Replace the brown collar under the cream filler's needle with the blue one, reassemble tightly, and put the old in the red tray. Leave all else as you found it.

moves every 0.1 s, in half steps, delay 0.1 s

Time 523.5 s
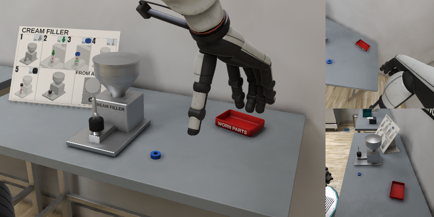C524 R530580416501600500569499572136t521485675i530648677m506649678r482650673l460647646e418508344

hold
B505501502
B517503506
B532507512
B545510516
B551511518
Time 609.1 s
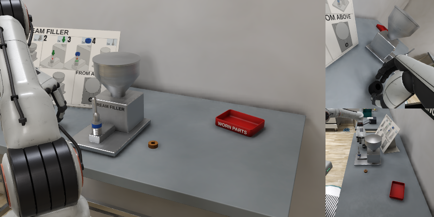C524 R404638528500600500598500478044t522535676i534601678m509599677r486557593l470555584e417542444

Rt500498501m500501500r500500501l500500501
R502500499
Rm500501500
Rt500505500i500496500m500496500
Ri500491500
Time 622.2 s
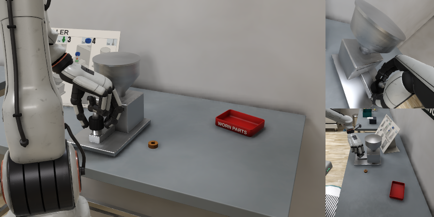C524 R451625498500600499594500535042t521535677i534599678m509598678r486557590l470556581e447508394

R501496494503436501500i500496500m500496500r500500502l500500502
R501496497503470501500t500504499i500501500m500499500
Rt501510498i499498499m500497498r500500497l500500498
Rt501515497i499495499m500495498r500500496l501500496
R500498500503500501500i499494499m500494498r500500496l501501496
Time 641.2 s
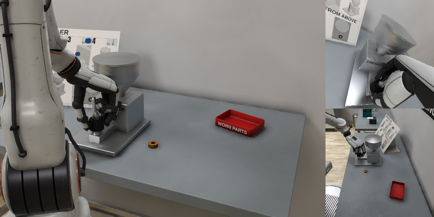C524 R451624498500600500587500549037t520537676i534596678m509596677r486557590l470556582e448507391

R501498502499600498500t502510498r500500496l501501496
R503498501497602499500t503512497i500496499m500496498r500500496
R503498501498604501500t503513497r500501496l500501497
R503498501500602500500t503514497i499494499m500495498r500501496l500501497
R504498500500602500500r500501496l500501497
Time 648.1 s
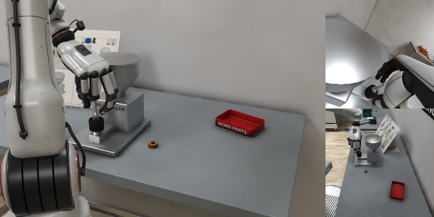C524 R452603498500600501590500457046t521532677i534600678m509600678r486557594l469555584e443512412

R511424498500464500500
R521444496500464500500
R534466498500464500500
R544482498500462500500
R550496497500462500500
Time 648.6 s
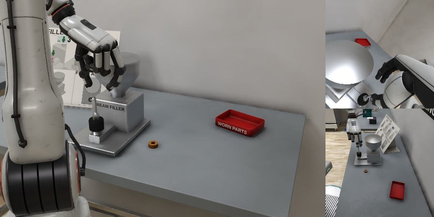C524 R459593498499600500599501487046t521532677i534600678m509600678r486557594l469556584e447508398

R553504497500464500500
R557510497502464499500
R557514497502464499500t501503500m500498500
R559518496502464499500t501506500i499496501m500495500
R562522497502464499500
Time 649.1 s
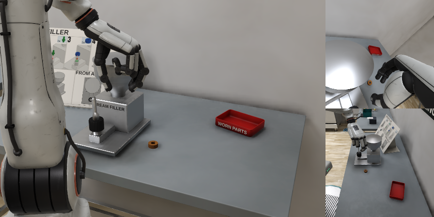C524 R473596498499600500598501522042t521535677i534599678m509598678r486557594l469556584e450507386

R563530496502464499500t500505500i500495500m500495500
R563536496503464501500t500503499i500498499m500498499l501500500
R560552498503466501500t501513497i499493498m500494498r500500497l501500498
R556574498502470499500t500502500i500499500m500499500r500499500l501500500
R543592497503476498500t500508498i500496499m500496499r500500498l500500498
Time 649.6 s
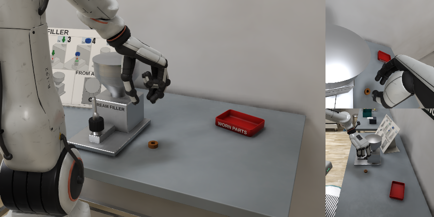C524 R490609498499600499585502553023t522546675i533592677m509591677r486557592l470556583e451507382

R528600496503484498500t499493501i501502501m500502501r500500502l500500501
R514594496503492501500i500501501m500502501l500500501
R507584496
R502564496502500499500
R501540497
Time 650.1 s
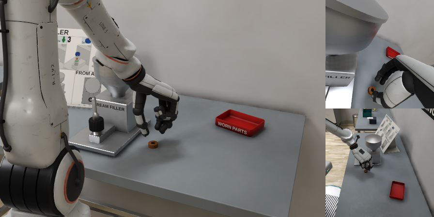C524 R494632498499600499580502560032t521540676i533593678m509593678r486557594l470555584e453507392

R499520498
hold
R501500497
hold
hold
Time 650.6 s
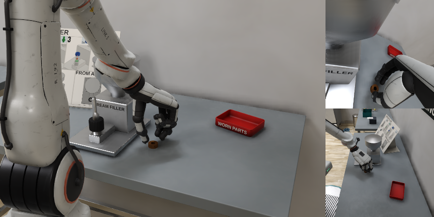C524 R494635498499600500580501560032t521540676i533593678m509593678r486557594l470555584e453508394

hold
R501500497
R502504499
R503508498
R503510498
R501510497
R501510497
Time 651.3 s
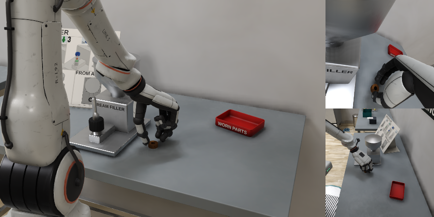C524 R495637498499600500580501560032t521540676i533593678m509593678r486557594l470555584e454508396

R501510497
R502510499
R500508500
R499508498
R501498497
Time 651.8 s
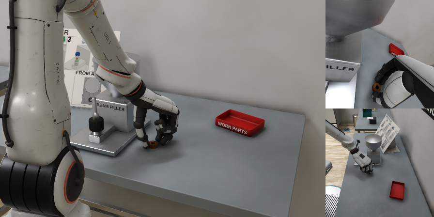C524 R495640498499600500580501560032t521540676i533593678m509593678r486557594l470555584e454508398

hold
hold
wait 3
R499500498
Rt500502501i500496500m500497500
Rt500507501i500491500m500492500
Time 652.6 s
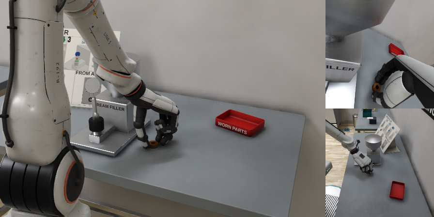C524 R494640498499600500580501560032t521540676i533593678m509593678r486557594l470555584e454508397

Rt500501500i500498500m500499500
Rt500506499i500497499m500497499r500500498l500500499
Rt501508498i500496499m500497499r500500496l501500496
Ri500495499r500500496l501501496
Rr500500496l501501496
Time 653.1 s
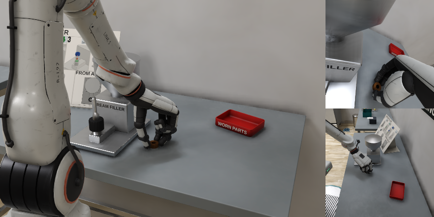C524 R494640498499600500580501560021t521545677i534588678m509587677r486557591l470556582e454508397

Rt501507498i499494498m500497499r500500496l501501496
Rt501508498r500500496
Rr500501496l500501497
Ri499495499r500501496l500501497
R501496497
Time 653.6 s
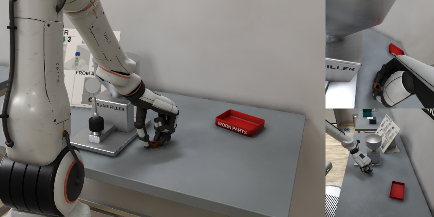C524 R494640498499600500580501560021t521545676i534587678m509586677r486557585l470557576e454508397

R501492497r499501496l500501497
R502480499
R500464500
R512448504500502500500r500502499l500501499
R531438511500508500500
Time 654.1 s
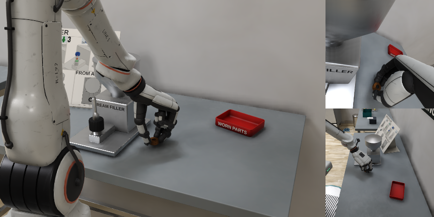C524 R495634498499600500580501560021t521545676i534587678m509586677r486558581l469559573e453507393

R554440525500516500500
R576452535500522500500r499502499
R590468542500526500500
R596480544499526498500
R597486545501528497500
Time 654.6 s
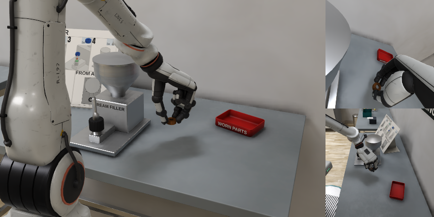C524 R513621506498600500590502544021t521545676i534587678m509586677r485561580l469560572e458509403

R597490545501528497500
R596494544501528497500
R599496544502528496500
R596500544502526496500
R596502544501526497500
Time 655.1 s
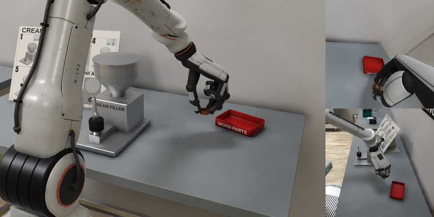C524 R540620519498600500598502519021t521545676i534587678m509586677r485561580l469560572e470519422

R593508543500526496500
R592514541501526494500
R582524536502524496500
R566534529501520497500
R543536520501512497500
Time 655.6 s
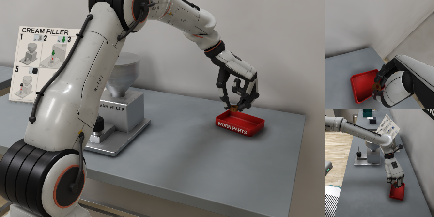C524 R563624530498600500600502496021t521545676i534587678m509586677r485561580l469560572e483537440

R523530509502506496500
R508520502
hold
hold
hold
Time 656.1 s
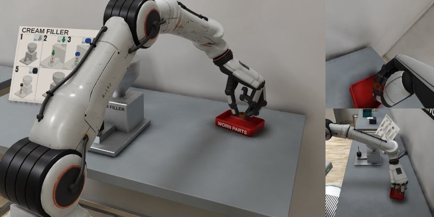C524 R568630533500600500600500492021t521545676i534587678m509586677r485561580l469560572e485541442

hold
R497508499
R496520500
R496532500
R497532499
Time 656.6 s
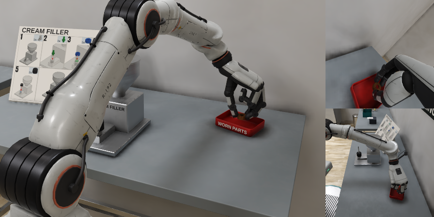C524 R567633533500600500600500492021t521545676i534587678m509586677r485561580l469560572e485542443

R498526497
R500516496t501506499i499496499m500498499
R501506497t500502500i500499500m500499500
Rt500499500i500501500m500501500
Rt500499500i500501500m500502500
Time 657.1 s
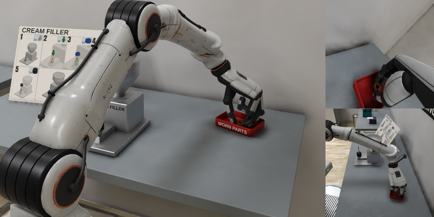C524 R567638533500600500600500492022t521544677i534588679m509587678r485561580l469560572e486543444

Rt500498500i500502500m500502500
Rt500497500i500503500m500503500
Rt500494500i500507500m500505500r500499502l500499502
Rt500494500m500505500r500500505l500500504
Rt501494500i500505499r500499506l500498505
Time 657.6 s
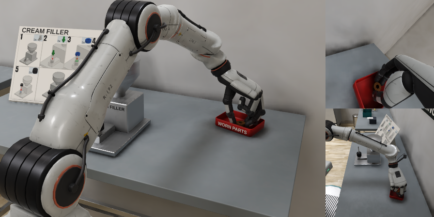C524 R567639533500600500600500492033t521539677i534594678m509593678r486560582l468559574e486543444

Rr501495506l501497508
Ri499500500r500496506
Rt500501500r500498508l502498506
Rt500503500i500501500m500499500r500501505
Rt500507499i500499499m500497499r500501500l501500499
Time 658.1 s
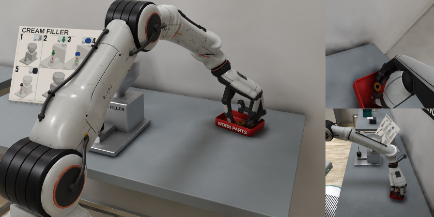C524 R567639533500600500600500492037t521537676i533596678m509594678r486556592l470555584e486543444

Rt500508498i500498499r500500496l501501496
R499496498t500506499r500500497l501500497
R499478498t500497500i500503500m500504500l501500500
R499454498t500485502i500512501m500514501r500500503l500500502
R500424496t500478501i500517501m500519501l500500503
